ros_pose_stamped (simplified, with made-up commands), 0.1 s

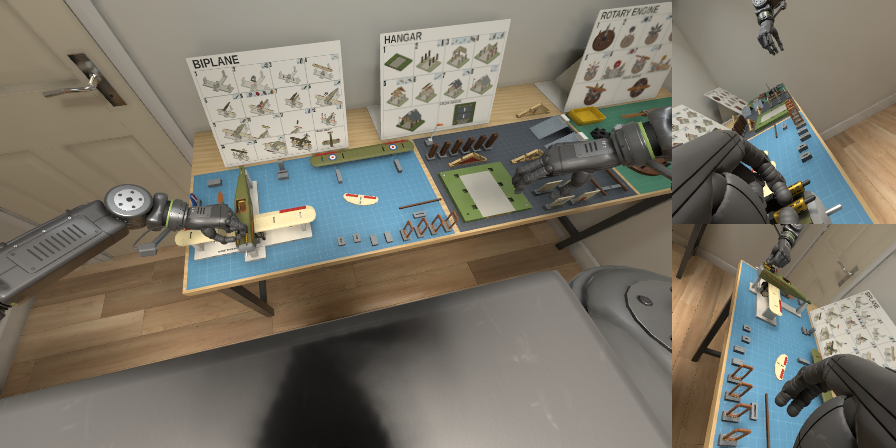R 301 -449 1045, 0 0 -100, 50 87 0, 50, tips 13 8 104, 20 70 105, 5 70 105, -8 34 55, -18 33 50. L 392 153 915, -21 -33 -92, -12 94 -31, 0, tips 14 -29 91, 16 -45 92, 6 -37 54, -8 -36 48, -18 -35 44. Base. Head -12 62. Camera 115 -15 1425, 46 -10 -88, -22 -98 0
right_pose: {position: {x: 0.3011, y: -0.4494, z: 1.0452}, orientation: {x: -0.259, y: -0.966, z: 0.002, w: 0.002}}
right_gripper: {position: 0.0499}
right_thumb: {thumb_x: 0.0126, thumb_y: 0.0078, thumb_z: 0.1042}
right_index: {index_x: 0.0197, index_y: 0.0701, index_z: 0.1053}
right_middle: {middle_x: 0.0049, middle_y: 0.0704, middle_z: 0.1049}
right_ring: {ring_x: -0.0080, ring_y: 0.0338, ring_z: 0.0555}
right_little: {little_x: -0.0180, little_y: 0.0329, little_z: 0.0499}
left_pose: {position: {x: 0.3919, y: 0.1534, z: 0.9151}, orientation: {x: 0.042, y: -0.978, z: 0.166, w: 0.116}}
left_gripper: {position: 0.0000}
left_thumb: {thumb_x: 0.0142, thumb_y: -0.0295, thumb_z: 0.0908}
left_index: {index_x: 0.0163, index_y: -0.0453, index_z: 0.0923}
left_middle: {middle_x: 0.0057, middle_y: -0.0371, middle_z: 0.0537}
left_ring: {ring_x: -0.0081, ring_y: -0.0358, ring_z: 0.0481}
left_little: {little_x: -0.0184, little_y: -0.0348, little_z: 0.0437}
base: {forward: 0.0000, left: 0.0000, turn_left: 0.000}
head: {pan: -0.217, tilt: 1.078}

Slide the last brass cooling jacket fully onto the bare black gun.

right_pose: {position: {x: 0.3010, y: -0.4494, z: 1.0452}, orientation: {x: -0.259, y: -0.966, z: 0.002, w: 0.002}}
right_gripper: {position: 0.0503}
right_thumb: {thumb_x: 0.0125, thumb_y: 0.0079, thumb_z: 0.1042}
right_index: {index_x: 0.0194, index_y: 0.0706, index_z: 0.1053}
right_middle: {middle_x: 0.0049, middle_y: 0.0703, middle_z: 0.1049}
right_ring: {ring_x: -0.0080, ring_y: 0.0338, ring_z: 0.0547}
right_little: {little_x: -0.0179, little_y: 0.0329, little_z: 0.0500}
left_thumb: {thumb_x: 0.0147, thumb_y: -0.0341, thumb_z: 0.0887}
left_index: {index_x: 0.0167, index_y: -0.0412, index_z: 0.0901}
left_ring: {ring_x: -0.0082, ring_y: -0.0351, ring_z: 0.0479}
left_little: {little_x: -0.0181, little_y: -0.0348, little_z: 0.0436}
base: {forward: 0.0001, left: 0.0001, turn_left: 0.000}
